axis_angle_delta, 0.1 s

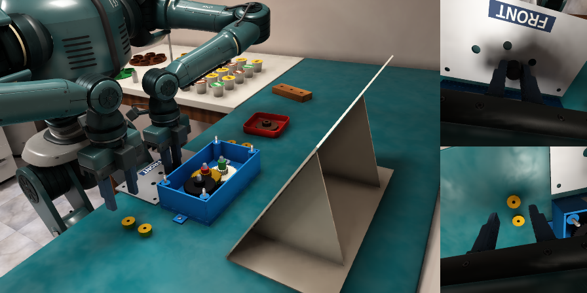R 318 -186 77, -2 0 -100, 0 100 0, 46. L 281 4 23, 0 0 -100, 1 100 0, 21. Base. Camera 806 -548 487, -50 72 -49, 84 54 -7

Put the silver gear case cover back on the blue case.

right position: 0.0 0.0 0.0
left position: 0.0 -0.1 3.2; rotation: -0.94 -0.19 0.29 0.1; gripper: 1.3
base: 0.0 0.0 0.0
